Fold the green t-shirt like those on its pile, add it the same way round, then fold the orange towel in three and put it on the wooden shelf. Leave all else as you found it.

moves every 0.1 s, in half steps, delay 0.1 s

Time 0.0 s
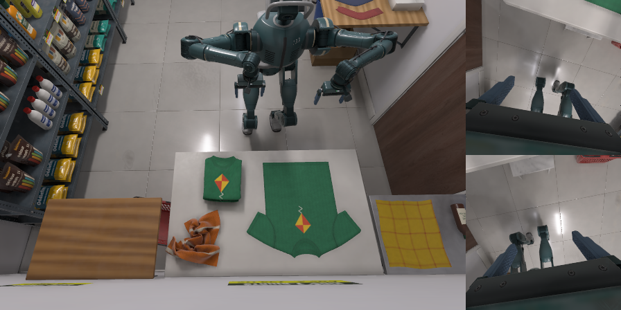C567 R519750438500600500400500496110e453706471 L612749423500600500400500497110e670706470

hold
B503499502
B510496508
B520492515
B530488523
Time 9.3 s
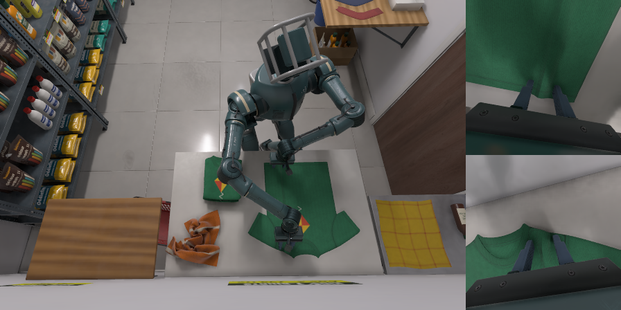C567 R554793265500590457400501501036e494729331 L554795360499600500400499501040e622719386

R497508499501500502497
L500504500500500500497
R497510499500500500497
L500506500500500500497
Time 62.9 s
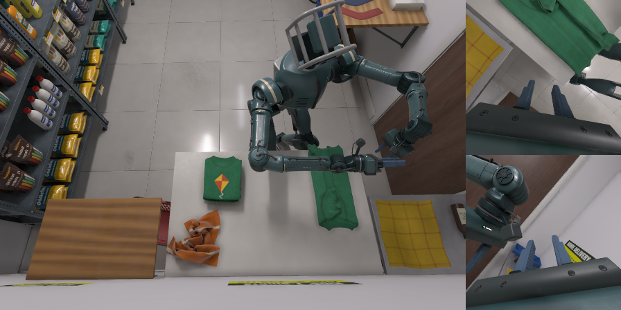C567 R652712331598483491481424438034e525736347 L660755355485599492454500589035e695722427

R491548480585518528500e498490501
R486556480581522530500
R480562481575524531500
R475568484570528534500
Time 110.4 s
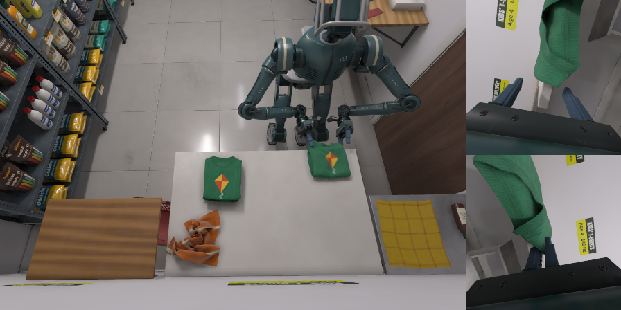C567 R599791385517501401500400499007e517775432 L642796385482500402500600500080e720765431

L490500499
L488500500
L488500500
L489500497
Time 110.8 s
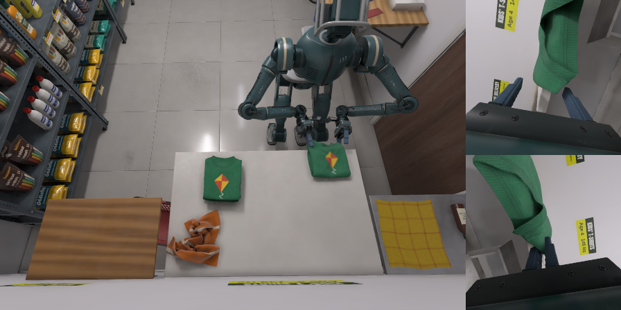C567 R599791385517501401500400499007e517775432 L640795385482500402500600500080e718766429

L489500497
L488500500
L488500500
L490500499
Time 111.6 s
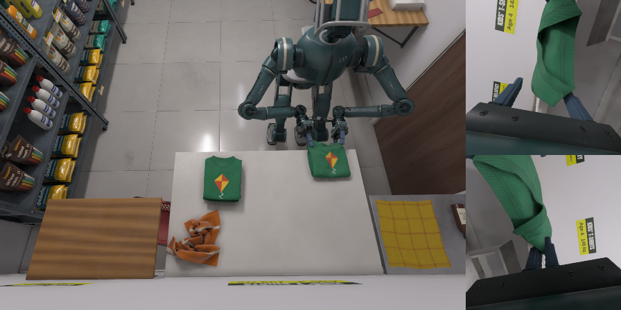C567 R599791385517501401500400499007e517775432 L635795384482500402500600500080e714768427

L498490501
L498490501
L500488500
L500488500
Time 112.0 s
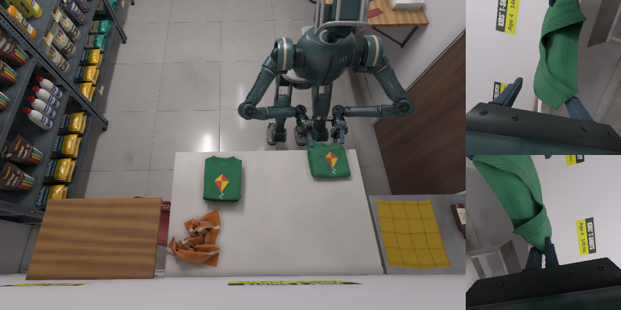C567 R599791385517501401500400499007e517775432 L634794384482500402500600500080e713767426

L500490500
L500492500
hold
L500500500
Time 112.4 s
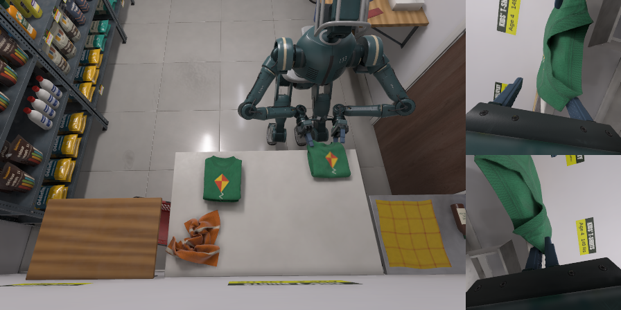C567 R599791385517501401500400499007e517775432 L634791385482500402500600500080e714766426

hold
L500500500500500500495
L499500503
L499500505
L499500507500500500495
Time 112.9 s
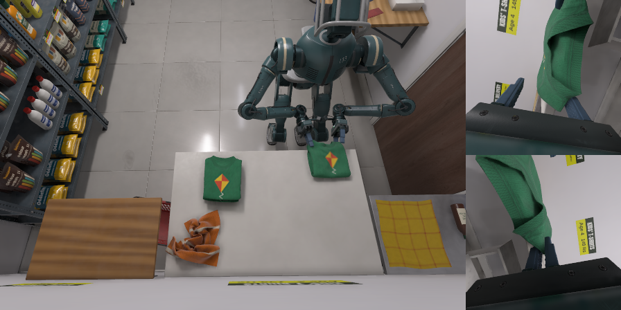C567 R599791385517501401500400499007e517775432 L634791385482500402500600500075e714766426

L499498507
L499498507500500500495
L499498507
L500500504500500500495
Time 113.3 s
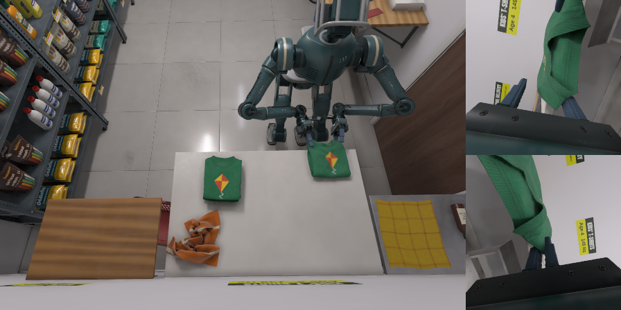C567 R599791385517501401500400499007e517775432 L634791386482500402500600500065e714767426

hold
L500500500500500500495
hold
L500500500500500500495
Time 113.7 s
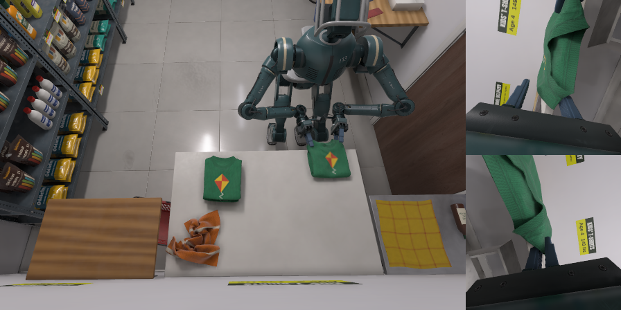C567 R599791385517501401500400499007e517775432 L634791387482500402500600500055e714767426

hold
L500500500500500500495
hold
hold
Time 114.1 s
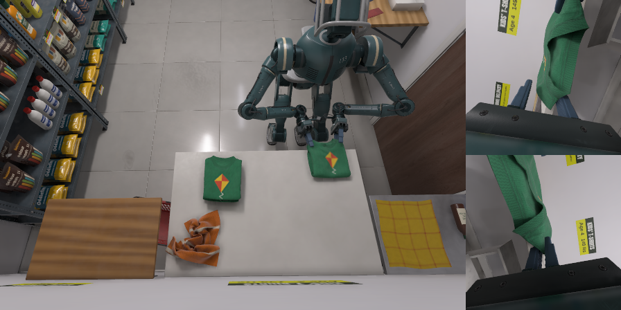C567 R599791385517501401500400499007e517775432 L634791387482500402500600500045e714767426

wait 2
L500500500500500500495
L500498500
L500494500499500498495
hold
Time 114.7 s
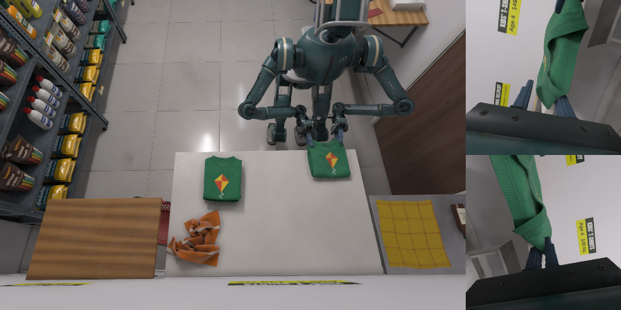C567 R599791385517501401500400499007e517775432 L634791387482500402500600500036e714767426

L501498497500500500495
L501500493
L500500488
L499500487
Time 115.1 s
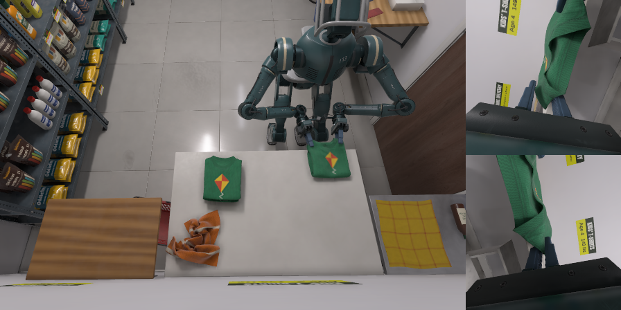C567 R599791385517501401500400499007e517775432 L634790386482500402500600500030e714767426

L499500487e500492496
L500500491e500492496
L501500497500500500497e499496498
L500500500
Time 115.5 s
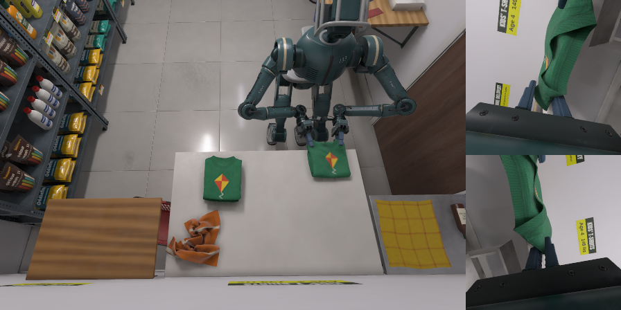C567 R599791385517501401500400499007e517775432 L634790384482500402500600500030e714765426

hold
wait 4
L500500500500500500495
hold
L500500500500500500495
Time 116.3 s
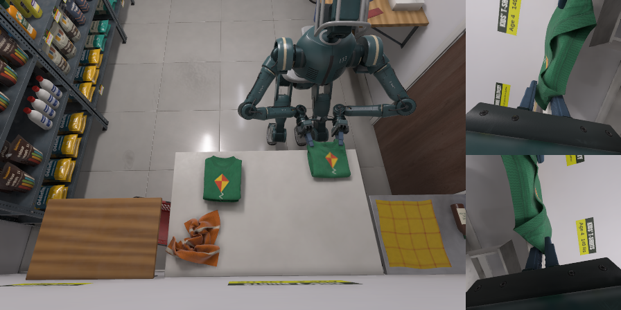C567 R599791385517501401500400499007e517775432 L634790384482500402500600500023e714765425

hold
L500500500500500500495
hold
L500500500500500500496
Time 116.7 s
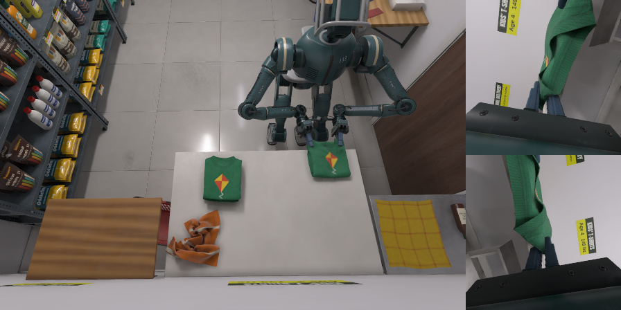C567 R599791385517501401500400499007e517775432 L634790384482500402500600500013e714765425

hold
L500500500500500500497
hold
hold
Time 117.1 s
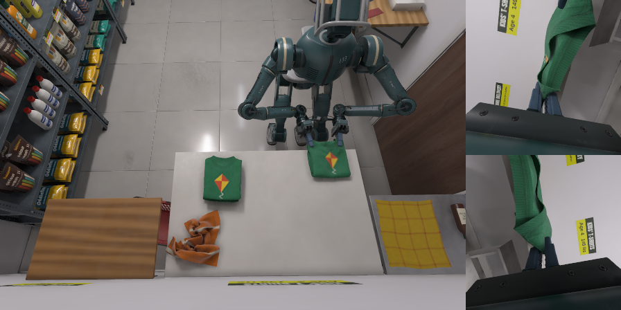C567 R599791385517501401500400499007e517775432 L634790384482500402500600500008e714765425

hold
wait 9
R499492498 L499492498
R500484496 L501484497
R501474493 L501474495502500499500
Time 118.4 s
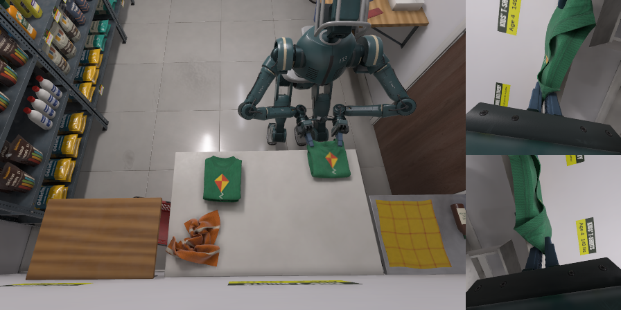C567 R599791385517501401500400499007e517774432 L634790383482500402500600500008e714765425

R500466491502500499500 L500466491
R499458487503500501500 L499460489503500501500
R500454484503500501500e497470486 L499454487504502500500e509466495
R499452482504500500500 L500454484506502499500e509462495
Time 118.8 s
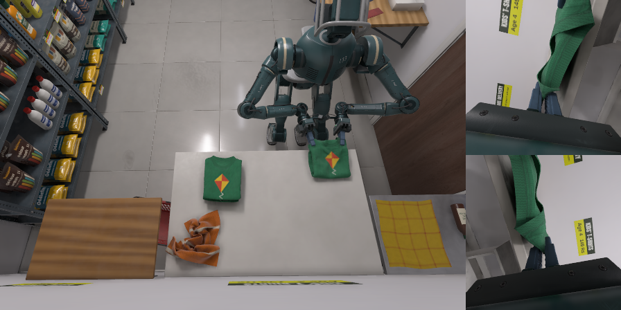C567 R599783383517502401500400498007e516771430 L634782382482501402500600501008e715761425

R498454480504500500500 L500454484506500499500e507466496
R499456478505500501500 L499456482506500499500e502466496
R499456473507500501500 L499456478506500499500
R498456471507500501500 L500456475506500499500
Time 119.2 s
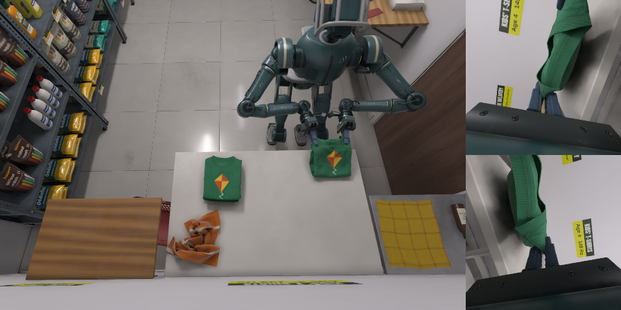C567 R599773378517506402501400494007e515764428 L634772378481506402501600506008e717753424

R499456473507500501500 L501456477508500498500
R500454475507502501500 L501456477508500498500
R501454477507500501500 L500456479506500499500
R500454479507500501500 L499454482507500501500
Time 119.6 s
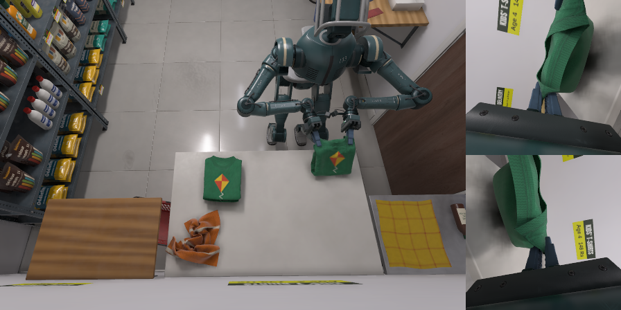C567 R599763373516512402501401489007e515757426 L634763373482512402503599512008e718746424

R499454482508500502500 L500452484509500500500e502460499
R500452484508500502500 L500452484508500498500
R498452485507500501500 L500454484506500499500
R499452487507500501500 L499454487508500498500
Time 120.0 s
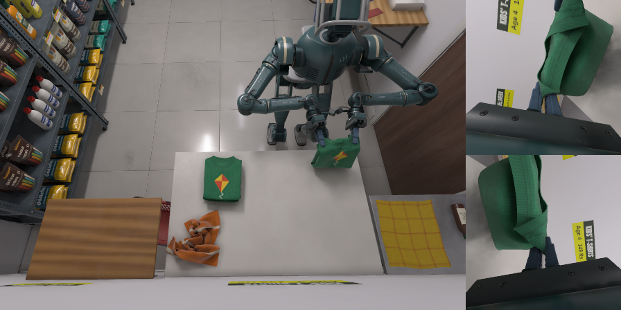C567 R599753368516518403503402483007e515749424 L634752369482518403503598518008e719737424

R499450487507500501500 L500452488508500498500
R500456488507500501500 L500454491506500499500
R501462493505500501500e504468495 L500462491506500499500e498486501
R499470494503500501500e503472498 L499470494e498474504
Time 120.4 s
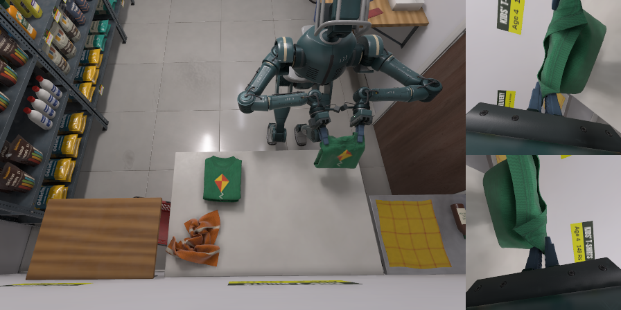C567 R599743366517523404504403477007e516742423 L634742366482523404504597523008e719731424

R500480496503500501500 L500480496502500499500
R500488500 L501488497
R500498500
hold
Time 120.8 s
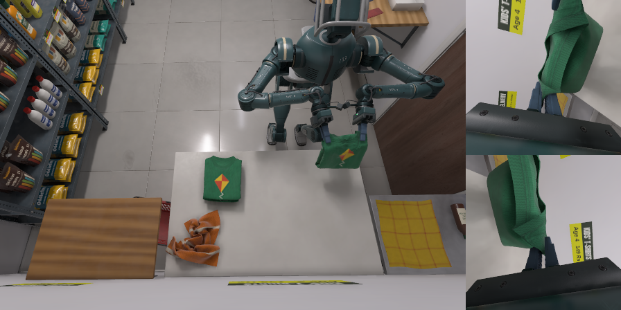C567 R599738365516525405504403475007e517738422 L633737365482525405505597525008e718727425

hold
hold
hold
hold
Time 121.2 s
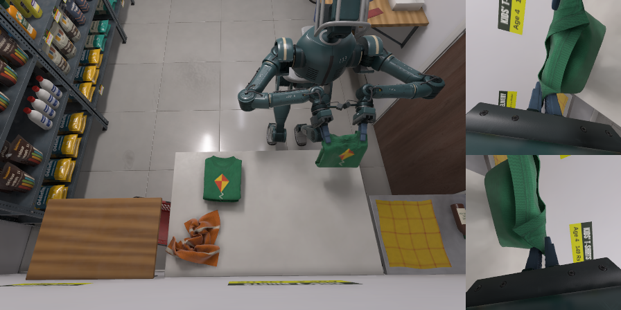C567 R599738365516525405504403475007e517738422 L634737365482525405505597525008e718727425

hold
hold
hold
hold
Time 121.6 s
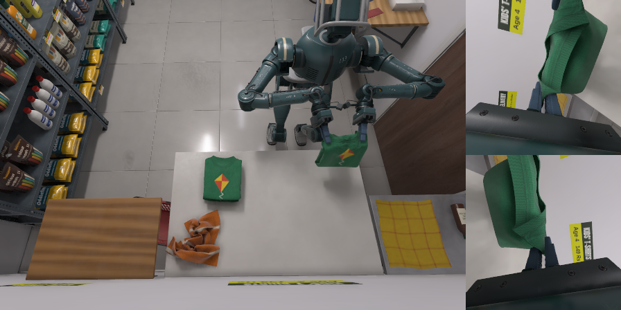C567 R599738365516525405504403475007e517738422 L634737365482525405505597525008e718727425

hold
hold
hold
hold
